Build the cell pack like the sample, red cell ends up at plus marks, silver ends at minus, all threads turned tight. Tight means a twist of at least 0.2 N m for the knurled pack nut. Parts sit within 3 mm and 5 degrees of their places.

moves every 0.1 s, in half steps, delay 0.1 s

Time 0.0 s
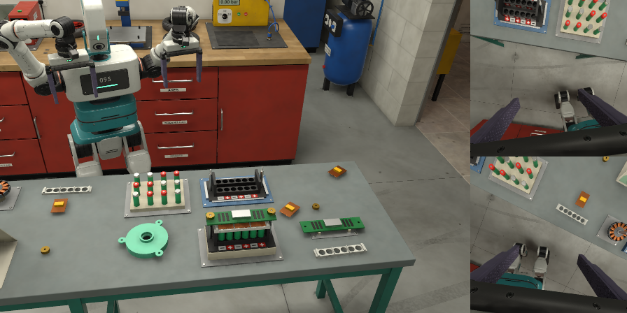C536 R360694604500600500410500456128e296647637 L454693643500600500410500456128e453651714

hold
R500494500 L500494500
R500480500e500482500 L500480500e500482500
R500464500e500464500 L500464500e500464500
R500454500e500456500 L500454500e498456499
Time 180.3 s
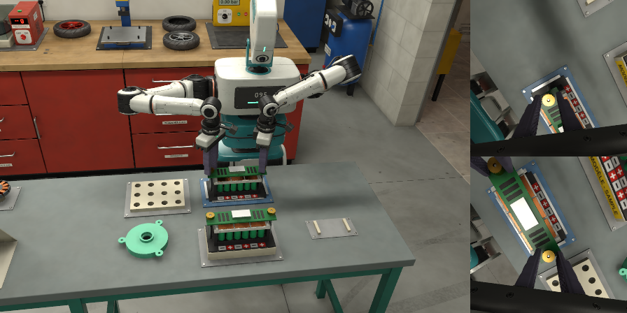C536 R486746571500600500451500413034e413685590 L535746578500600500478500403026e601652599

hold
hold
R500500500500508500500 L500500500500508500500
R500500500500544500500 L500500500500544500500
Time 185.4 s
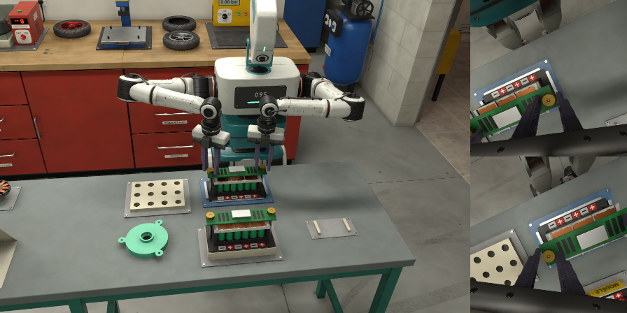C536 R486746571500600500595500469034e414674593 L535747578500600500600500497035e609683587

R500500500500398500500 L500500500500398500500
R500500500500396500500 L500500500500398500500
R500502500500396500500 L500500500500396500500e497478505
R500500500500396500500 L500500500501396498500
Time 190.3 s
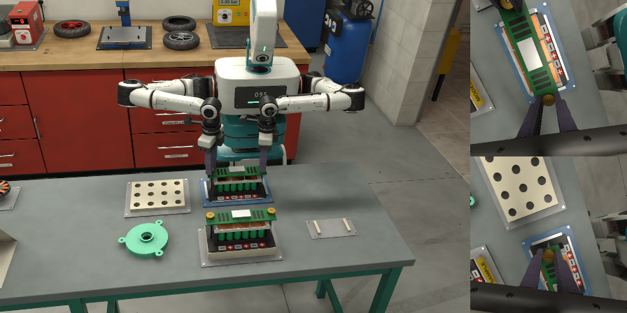C536 R486747571500600500544500590024e413679591 L534747578500600500518500598025e609675589

R499500502500608500500 L500500500500606500500e500518496
R499500502500608500500 L500500500502606501500
R500500500502608501500e502488504 L500500500500608500500e501516494
R500500500502608501500 L500500500500608500500
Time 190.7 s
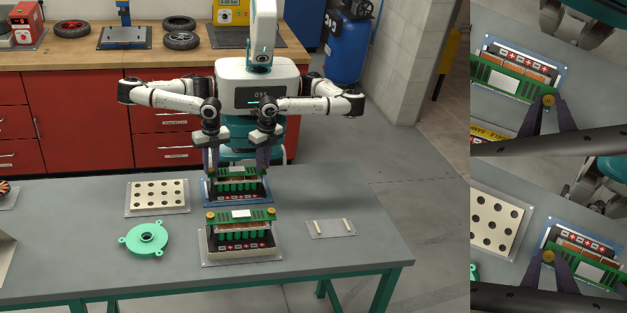C536 R486747571500600500596500529024e413677592 L535747578500600500584500555024e609680588

R500500500500608500500 L500500500500608500500
R500500500500608500500e500488504 L500500500500608500500e501512498
R500500500500600500500 L500500500500602500500
R500500500500564500500 L500500500500564500500
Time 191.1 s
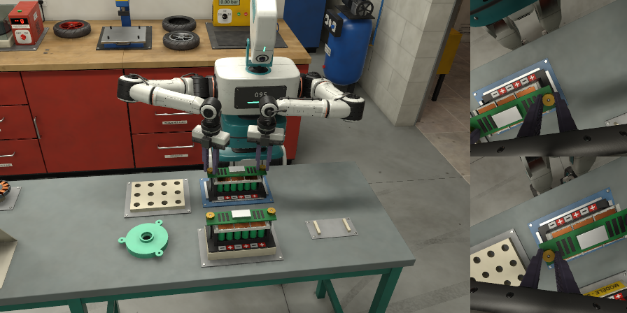C536 R485747571500600500588500452025e414675593 L535747578500600500597500478024e609683587

L500500500502524501500
hold
hold
R500500500500538500500 L500500500500538500500
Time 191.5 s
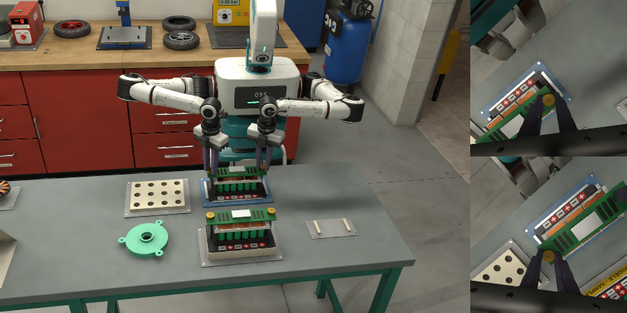C536 R485747571500600500577500437025e414674593 L535747578500600500592500460024e609684587

R500500500500574500500 L500500500500576500500e503506499
R500500500500586500500e502486504 L500500500500588500500
R501500498500582500500 L500500500500582500500
R501500498500552500500 L500500500500552500500
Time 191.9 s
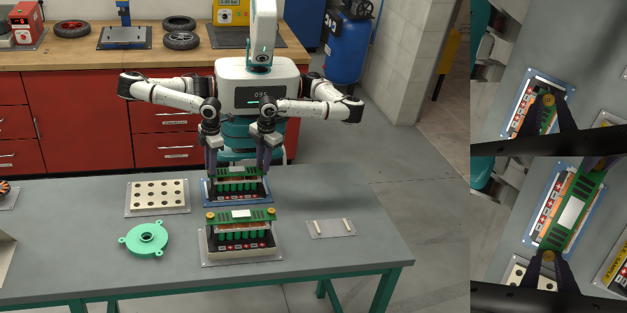C536 R485747571500600500537500407025e414672593 L535747578501600500561500420025e609685586

hold
R501500498500504500500
hold
hold
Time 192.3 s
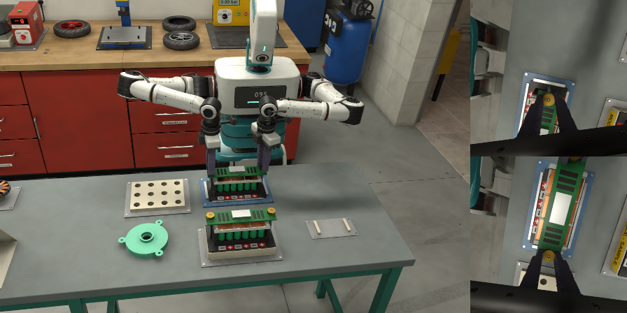C536 R485747571500600500522500402024e414672593 L535747578501600500548500413024e609686586

R501500498500500500526 L500500500500502500526
hold
hold
hold
hold
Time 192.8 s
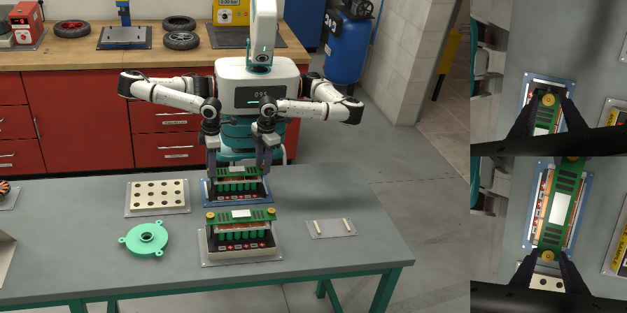C536 R486747571500600500522500402050e414672593 L535747578501600500548500412050e609686586

hold
R499496502 L500496500
R497470501 L502470501
R492442498 L508444502
R470432496 L530432504
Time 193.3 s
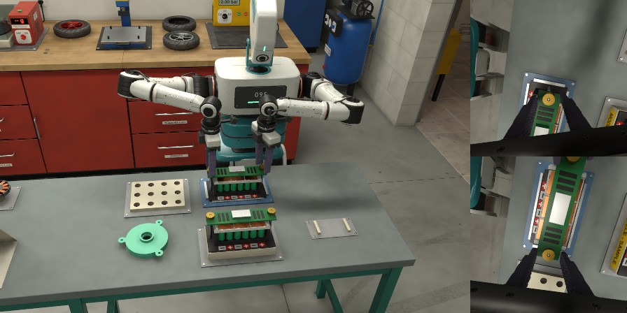C536 R485744571500600500522500402050e414671594 L535744578501600500548500412050e609685586

R448434494 L554432507
R429446490500500500500 L574444509e566478530
R418458488 L582460512e573482537
R420468489 L577468512
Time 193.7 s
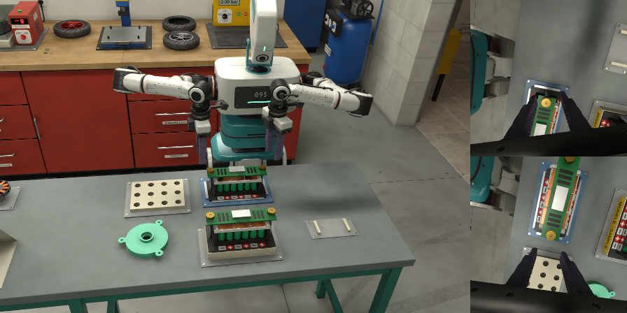C536 R475730569501600500522500402050e407672602 L546730579500600500548500412050e618679591

R433474490 L567474510
R462486493 L539486505
R488496497
L500500500
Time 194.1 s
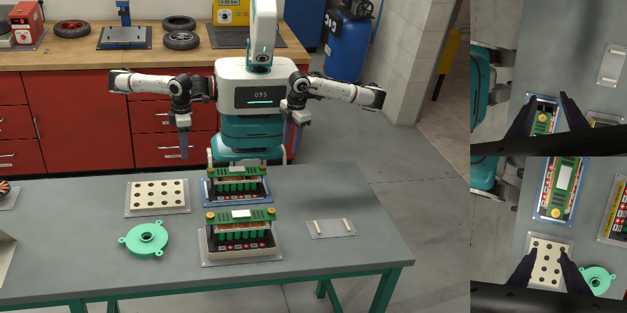C536 R461724567501600500522500402050e401677609 L559724582500600500548500412050e630678598

hold
hold
hold
hold
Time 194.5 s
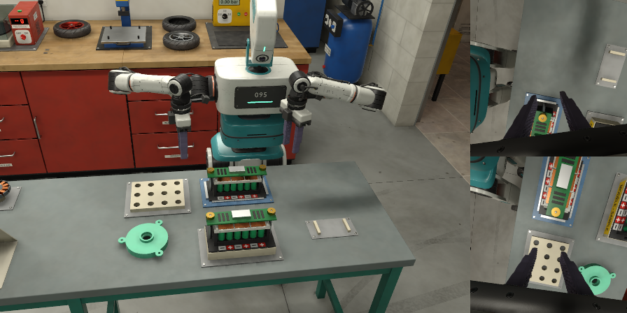C536 R461724567500600500522500402050e401676609 L559724582500600500548500412050e629678598

hold
hold
hold
hold
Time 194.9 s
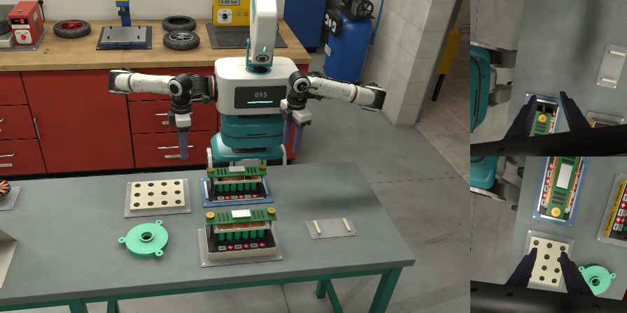C536 R461724567500600500522500402050e401676609 L559724582501600500548500412050e629678598

hold
hold
hold
hold
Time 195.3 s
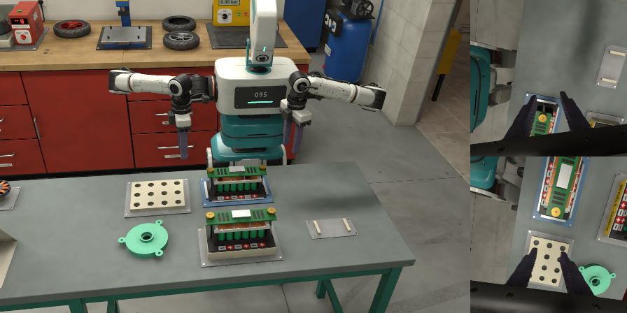C536 R461724567500600500522500402050e401676609 L559724582501600500548500412050e629678598

done
